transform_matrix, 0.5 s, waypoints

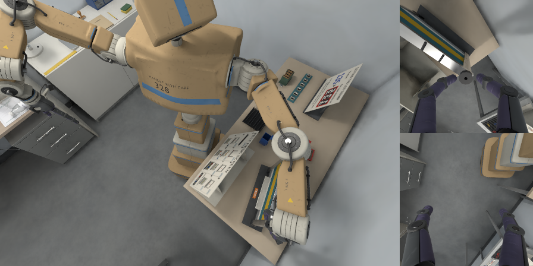R 317 -488 447, 0 0 -100, 0 100 0, 126, tips 0 -74 146, 0 74 147. L 476 489 320, 1 0 -100, 85 53 0, 38, tips 0 28 146, 0 -27 147. Base. Camera 516 261 1149, -38 -17 -91, -29 96 -5
right matrix: -1.000 0.000 -0.002 0.317 0.000 1.000 0.001 -0.488 0.002 0.001 -1.000 0.447; gripper: 0.126; thumb: 0.000 -0.074 0.146; index: 0.000 0.074 0.147
left matrix: -0.534 0.845 0.005 0.476 0.845 0.534 -0.005 0.489 -0.007 0.002 -1.000 0.320; gripper: 0.038; thumb: 0.000 0.028 0.146; index: 0.000 -0.027 0.147
base: 0.000 0.000 0.000

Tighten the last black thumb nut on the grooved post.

right matrix: -1.000 0.000 -0.001 0.317 0.000 1.000 0.001 -0.489 0.001 0.001 -1.000 0.447
left matrix: -0.996 -0.094 0.002 0.476 -0.094 0.996 -0.005 0.489 -0.001 -0.005 -1.000 0.320
